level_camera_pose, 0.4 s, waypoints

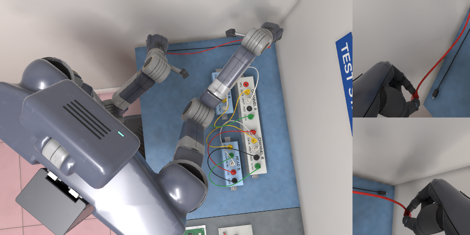R 341 1024 396, 30 94 -17, 42 3 91, 1, tips 15 36 124, 16 58 126, 6 45 64, -10 42 57, -22 41 52. L -79 1034 366, -31 95 10, -29 0 -96, 1, tips 15 -35 123, 16 -59 125, 7 -44 64, -10 -43 58, -21 -41 52. Base. Camera 2012, 0 99 11, 100 0 0
R585756349530594483542503591001t500500500i500500500m500500500r500500500l500500500 L480758341469595510471500404001t500500500i500500500m500500500r500500500l500500500 B500500500

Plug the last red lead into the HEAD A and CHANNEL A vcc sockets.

R582738338502600492558505581000t501510497i502488496 L488742335491599504463501407000t501496499i500504499
